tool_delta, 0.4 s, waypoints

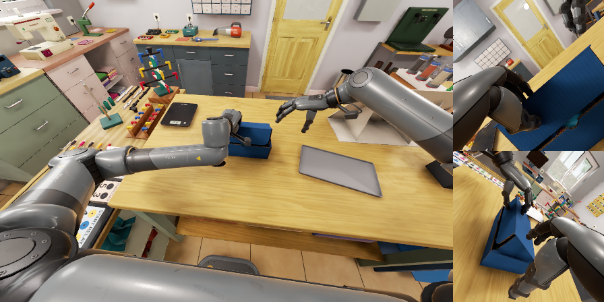R 250 380 452, -18 98 8, -89 -19 42, 88, tips 17 -6 124, 28 99 125, 6 99 125, -17 99 121. L 34 418 464, 11 92 38, -25 39 -88, 38, tips 17 -23 125, 26 -78 125, 6 -77 125, -15 -75 121. Base. Head 7 50. Camera 563, 0 77 64, 100 0 0

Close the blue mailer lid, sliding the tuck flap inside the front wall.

R500500500t500500500i500500500m500500500r500499500 L500504505504499500485t500494499i500505499m500503499r500499500 B500500500
